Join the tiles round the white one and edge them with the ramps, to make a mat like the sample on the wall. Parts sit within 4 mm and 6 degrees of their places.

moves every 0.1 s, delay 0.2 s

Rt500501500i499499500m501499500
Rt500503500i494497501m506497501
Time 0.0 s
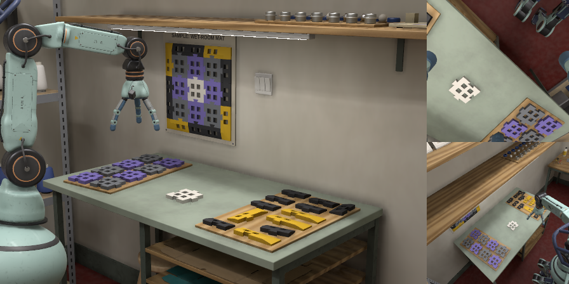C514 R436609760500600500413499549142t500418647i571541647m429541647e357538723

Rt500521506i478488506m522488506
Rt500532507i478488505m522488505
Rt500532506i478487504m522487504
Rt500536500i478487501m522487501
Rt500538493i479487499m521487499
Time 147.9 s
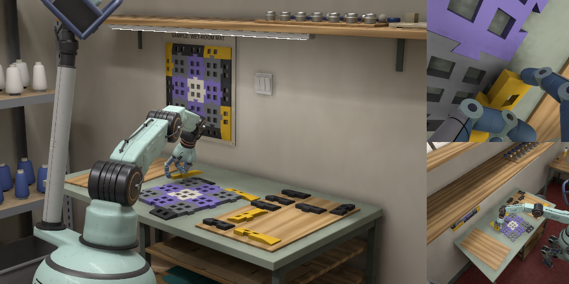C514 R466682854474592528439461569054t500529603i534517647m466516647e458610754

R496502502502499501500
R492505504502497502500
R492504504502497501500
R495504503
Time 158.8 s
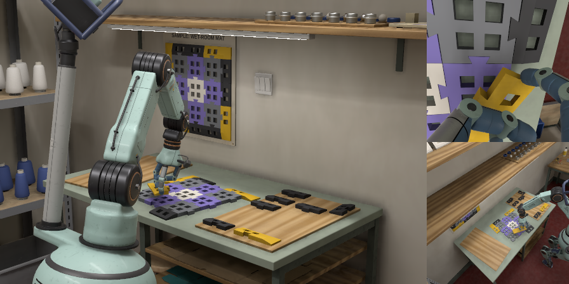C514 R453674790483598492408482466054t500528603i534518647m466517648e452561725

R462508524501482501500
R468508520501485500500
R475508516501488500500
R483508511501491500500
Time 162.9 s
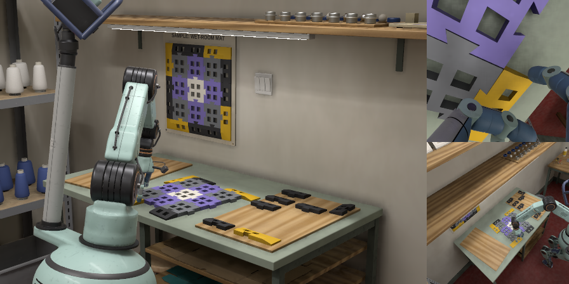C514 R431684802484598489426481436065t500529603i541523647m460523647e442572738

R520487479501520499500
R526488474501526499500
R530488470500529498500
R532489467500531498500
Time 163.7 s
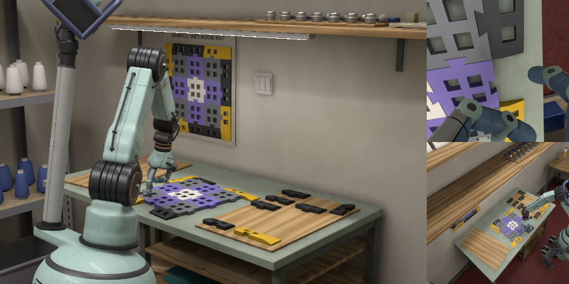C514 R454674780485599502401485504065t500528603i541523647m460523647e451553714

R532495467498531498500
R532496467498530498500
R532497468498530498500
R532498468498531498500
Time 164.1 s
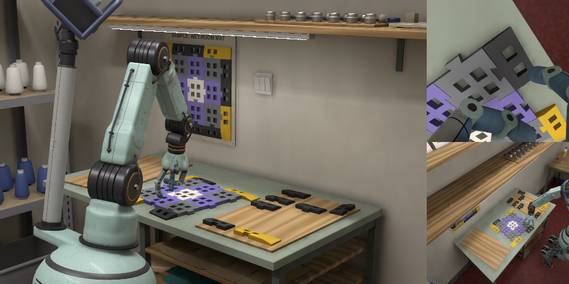C514 R468671766490599507414488549065t500529603i541523647m460523647e453548703

R532498468498531498500
R532499468498530498500
R533500468497530499500
R533500468497531499500
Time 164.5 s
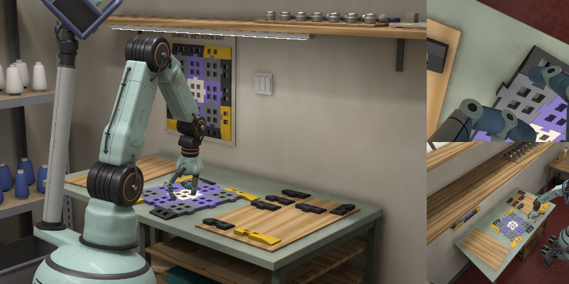C514 R483671751496600508446491583065t500528603i541523647m460523647e454545695

R533500469497531499500
R533500468497530499500
R533501468498530500500
R532503469498530500500
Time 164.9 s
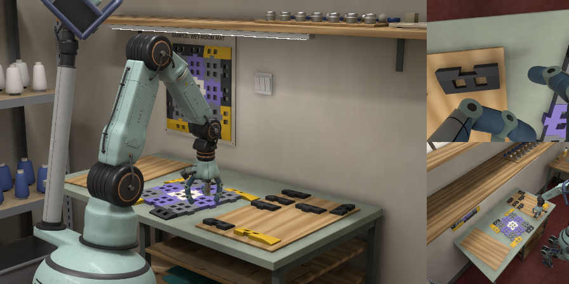C514 R498671737499600505490495599065t500529603i541523647m460523647e456544691

R533503469497531500500
R533504469497531500500
R532505469497530500500
R527506474498525500500
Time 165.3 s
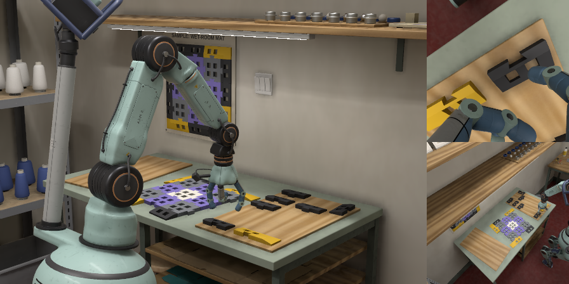C514 R512672723500600503537498593065t500528603i541523647m460523647e461545690

R521506480499520500500
R514506486499514500500
R509505491499509500500
R504503496499505500500
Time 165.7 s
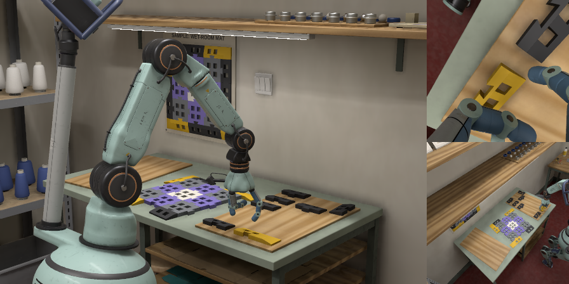C514 R522675713500600501564500577065t500529603i541523647m460523647e467548690

R501501499
hold
hold
R499507500
R499513500
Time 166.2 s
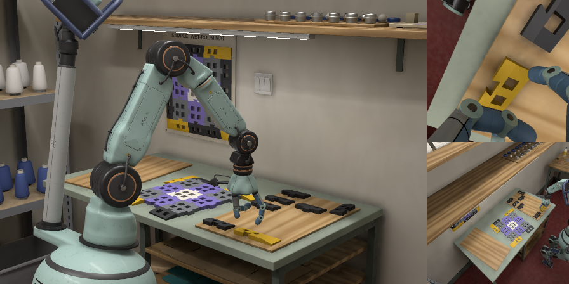C514 R523675712499600500567500574065t500529603i541523647m460523647e468548690

R499513500500501500500
R499511500
R499510500
R500510500
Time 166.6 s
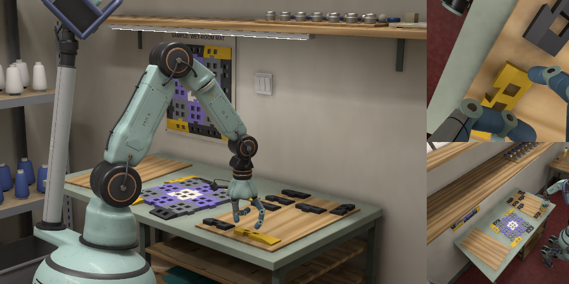C514 R523680712499600500568501573065t500528603i541523647m460523647e471550692

R500509500
R500507500
R500504500
hold
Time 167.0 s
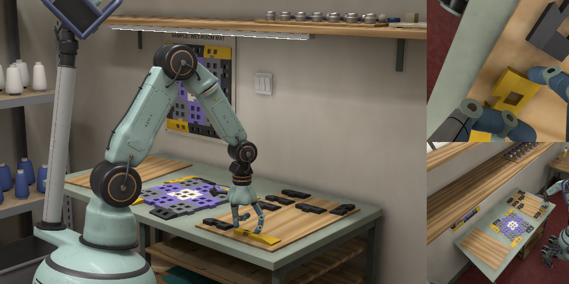C514 R523684712500600500568500573065t500529603i541523647m460523647e474552693

hold
Rm500500499
Ri490495500m509495500
hold
Rm508495500
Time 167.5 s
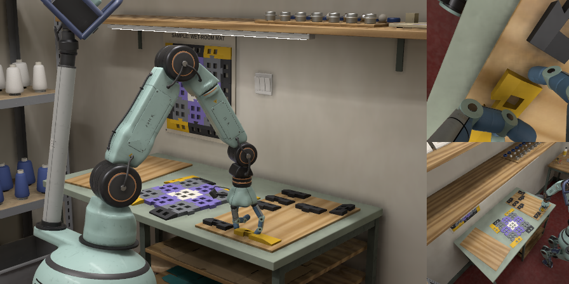C514 R523685712500600500568500573065t500529603i540523647m460523647e474552693

Ri494496499m507496499
Ri490496498m511495498
Ri487495497m515495497
Ri483496496m518495496
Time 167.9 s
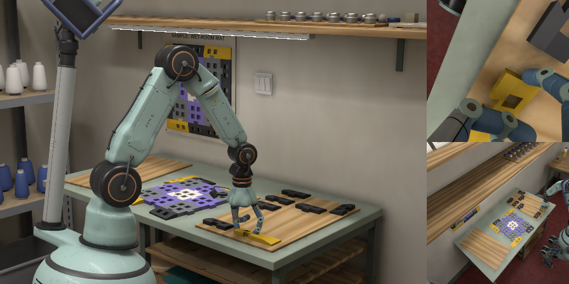C514 R523685712500600500568500573056t500528603i535518647m465519647e474552693

Ri480497496m520496495
Ri478498495m522497494
hold
hold
hold
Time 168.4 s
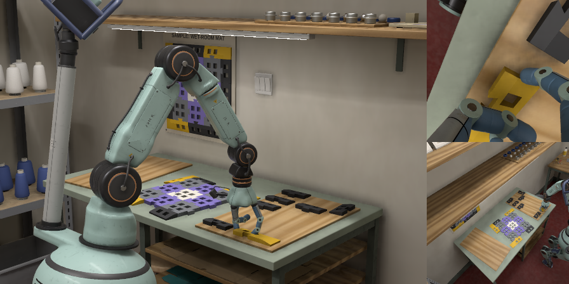C514 R523685712500600500568500573054t500529603i534517647m466517647e474552693

R500495500
R499490501
R498485502501501500500
R497482505500504500500
R492482512500510500500
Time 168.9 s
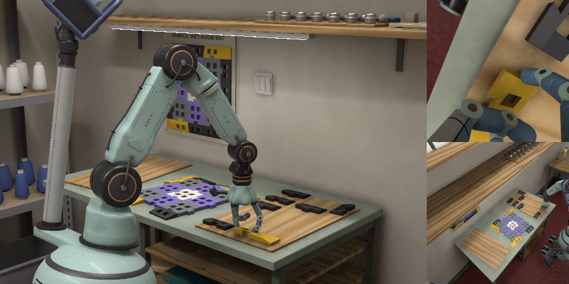C514 R522682712499600500568500573054t500529603i534517647m466517647e471550692

R487485520500517500500
R482488527500523500500
R479490533500527500500
R477492535500529501500
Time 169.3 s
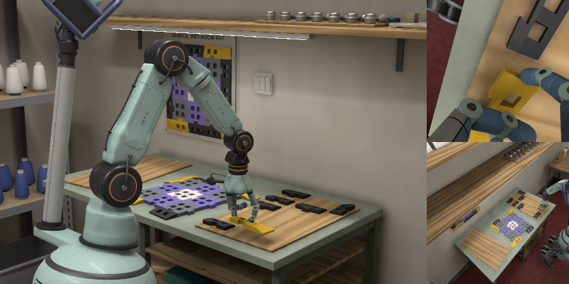C514 R518675719500600500581500559054t500528603i534517647m466517647e465547692

R477494536501529501500
R476496536501529501500
R476498535501529501500
R476500536501529500500
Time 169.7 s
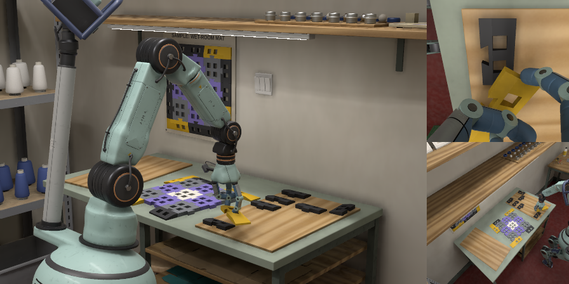C514 R508672734499600500598501519054t500529603i534517647m466517647e461547695

R477502536501529500500
R476504536501529501500
R477505535501529501500
R477507535501530501500
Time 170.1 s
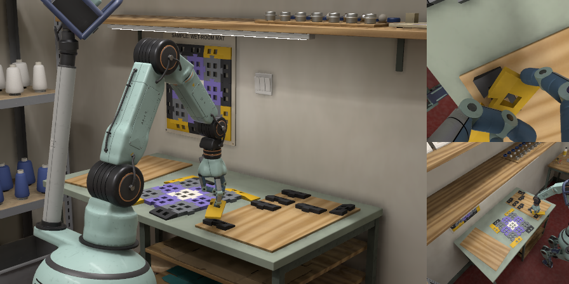C514 R497672750500600501597501476054t500528603i534517647m466517647e459549701

R478509534501528501500
R481511528501524501500
R486510521501519501500
R491509514501514500500
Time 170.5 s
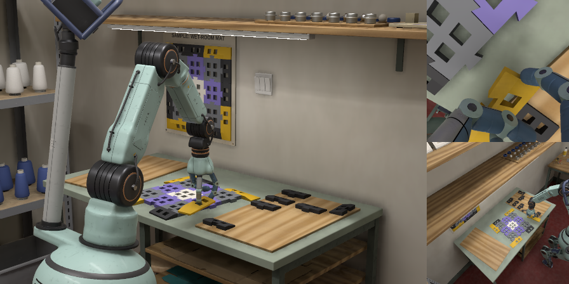C514 R487676765499600501578501438054t500529603i534517647m466517647e459553709

R494508508500509500500
hold
R500501500
hold
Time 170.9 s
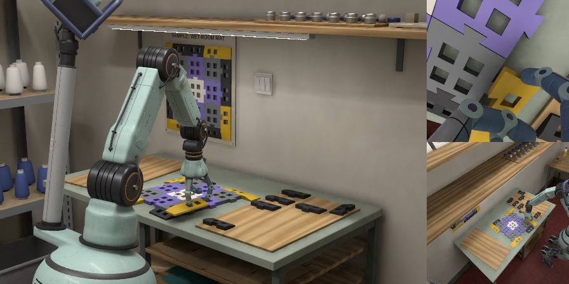C514 R483679771499600502565502424054t500528603i534517647m466517647e459555713

R500500500
R500500500
R501503500
R503506499499500499500
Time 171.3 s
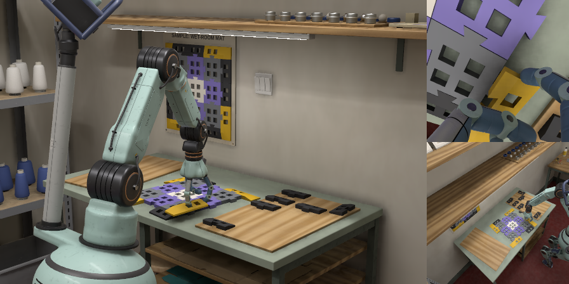C514 R483680771499600502565502424054t500529603i534517647m466517647e459555713

R503505500498500499500
R502503500
R500504500
R500506499
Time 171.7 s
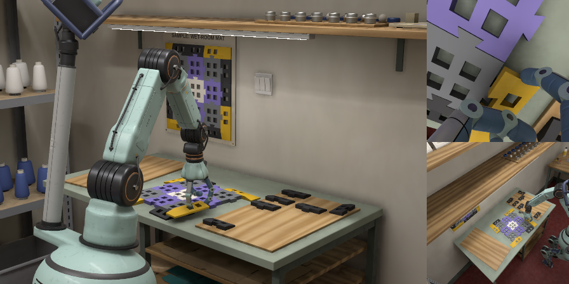C514 R485682771500600500565500424054t500529603i534517647m466517647e460556715

R500507500500500499500
R500507500
R500506500
R500505500
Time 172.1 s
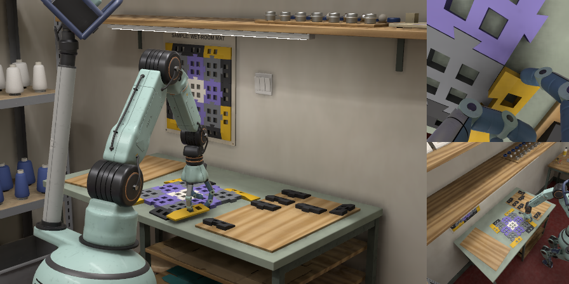C514 R485685771501600500565499424054t500528603i534517647m466517647e461557716

R500505500
R500504500
hold
hold
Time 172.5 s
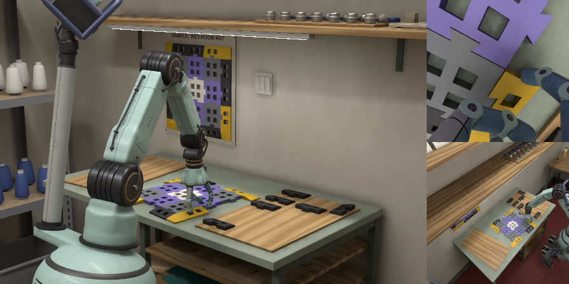C514 R485687771501600500565499424054t500529603i534517647m466517647e461558717

hold
Ri508504500m492504500
Ri513508500m487508500
Ri515509499m484509499
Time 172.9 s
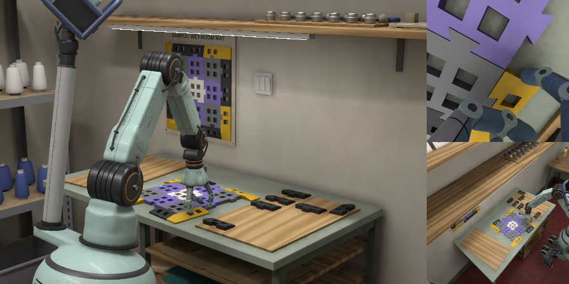C514 R485687771501600500565499424055t500528603i535518647m466517647e461558717

Ri510506499m490507499
Ri499500500m496503500
Ri494497500m501501500
Rm504499501
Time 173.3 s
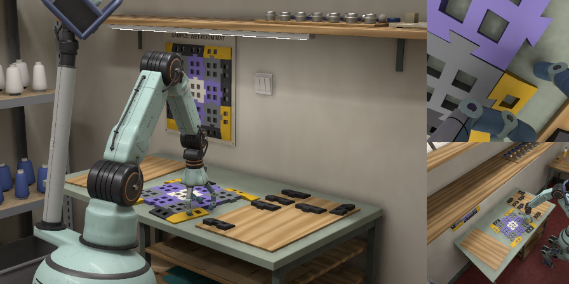C514 R485687771501600500565499424072t500529603i548525647m456524646e461558717

Ri496498500m507497501
R500501500m509496501
Rm504498500
Ri499500500m499501500
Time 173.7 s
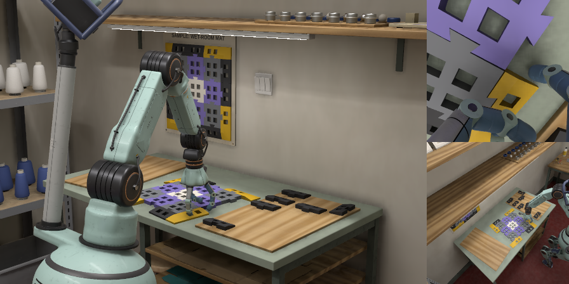C514 R485687771501600500565499424064t500528603i542522647m462521647e461558717

Rm494503499
R500499500m495503499
R500495500i499501500m498502499
R500490500
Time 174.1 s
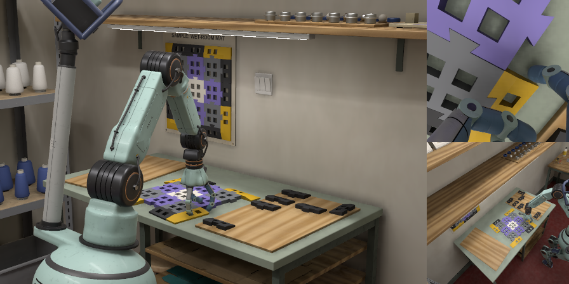C514 R485687771501600500565499424065t500529603i541522647m460522647e461558717

R504486500500498500500
R510484499499497500500
R519485498498493499500
R527488498498489498500
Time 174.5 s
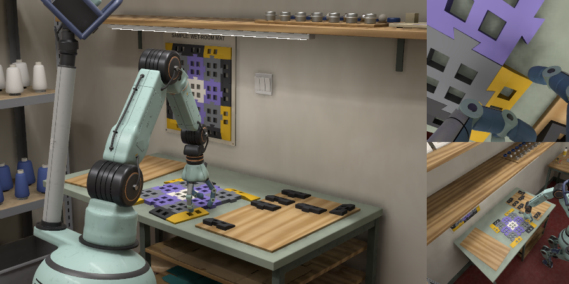C514 R487681770501600500567499426065t500529603i541523647m460523646e460556714

R535489498497485497500
R542490498497483496500
R545492498497482495500
R545493497497482495500
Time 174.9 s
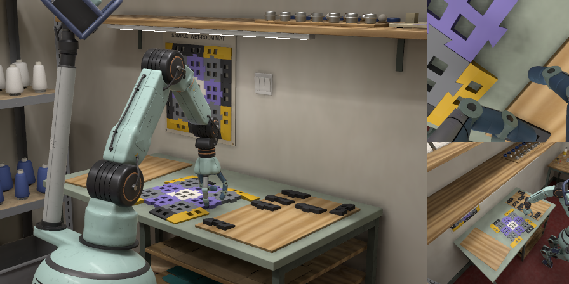C514 R502676769505600497581494442065t500528603i541523647m460523646e464557714

R545494497498482495500
R544495497498483495500
R545495497498482495500
R545496497499482495500
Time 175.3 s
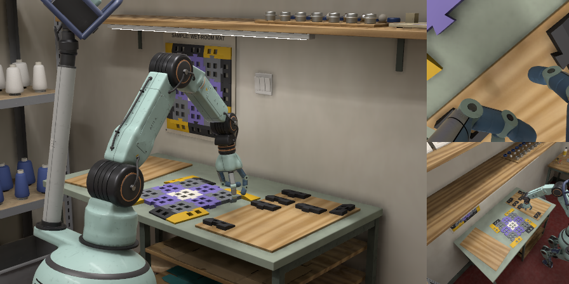C514 R522673768513599496593486466065t500529603i541523647m460523646e470560714

R545497497499482495500
R544498496499482495500
R544499496500482494500
R544499497501483494500
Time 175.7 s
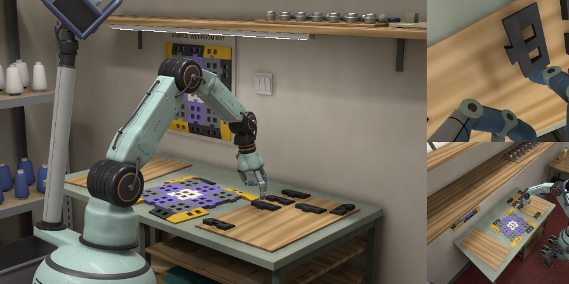C514 R542672766520598499598480494065t500528603i541523647m460523646e477564714

R545499497501483495500
R545500496500482495500
R546500496501482495500
R546500496502482495500
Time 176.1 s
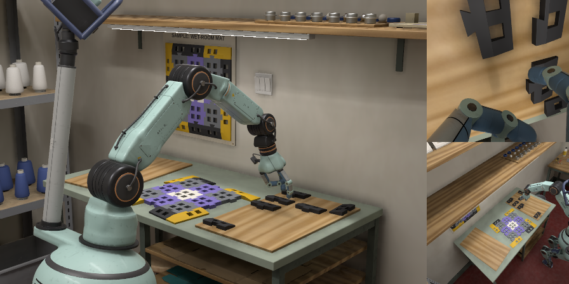C514 R562672765527596506594473519065t500529603i541523647m460523646e485570713

R546501496502482494500
R546502496502482494500
R546503496502482495500
R546504496502482496500
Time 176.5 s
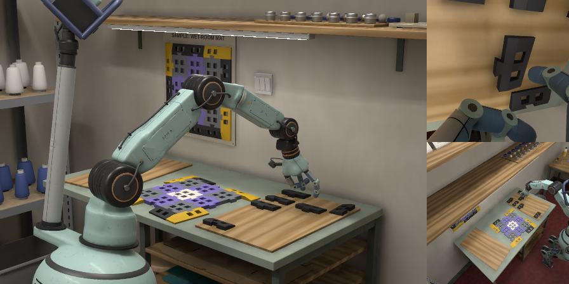C514 R582672763531594517583465543065t500528603i541523647m460523646e495578711

R546504496503482496500
R544505496503482496500
R538506497503485496500
R530506498503488497500
